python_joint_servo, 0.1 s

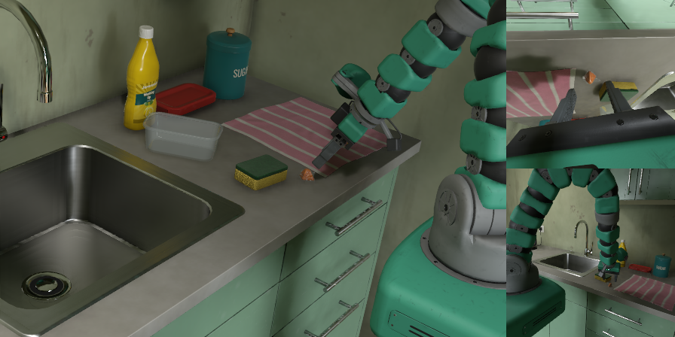R joints 42 10 16 35 -44 -1 -31, 440 -226 61, 49 11 -87, -23 97 -1, 55. Torso joints 419. Camera -250 1167 797, 47 -76 -45, -81 -57 13
arm.servo_j([0.732, 0.167, 0.279, 0.606, -0.761, -0.009, -0.533])
arm.gripper.move(0.055)
torso.move(0.419)

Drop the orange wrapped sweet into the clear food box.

arm.servo_j([0.720, 0.174, 0.275, 0.603, -0.758, -0.014, -0.530])
